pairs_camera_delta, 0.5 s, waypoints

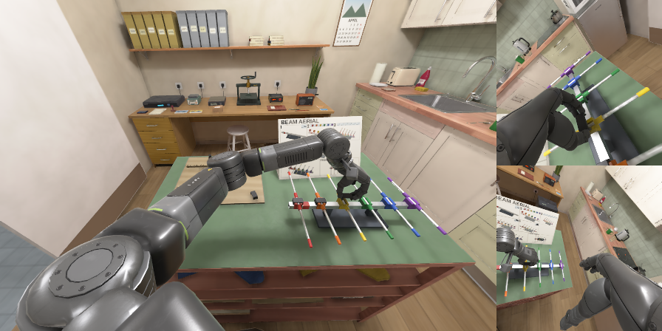R 374 -84 157, 2 79 61, 62 -49 62, 96, tips 15 -12 123, 21 106 124, 4 106 125, -13 107 122, -28 104 102. L 341 101 568, 2 79 61, -100 0 2, 30, tips 15 -24 124, 24 -69 126, 6 -69 125, -10 -42 57, -22 -42 51. Base. Head 38 36. Camera 555, -2 -79 -61

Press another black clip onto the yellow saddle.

R: position x=+0 y=+0 z=+0 | L: position x=-3 y=+5 z=+4 grip=-15 thumb thumb_x=+1 thumb_y=-17 thumb_z=-4 index index_x=-1 index_y=+9 index_z=-2 middle middle_x=-1 middle_y=+8 middle_z=-3 ring ring_x=+0 ring_y=+0 ring_z=+0 little little_x=+1 little_y=+1 little_z=+1 | base forward=+0 left=+0 turn_left=+0.0
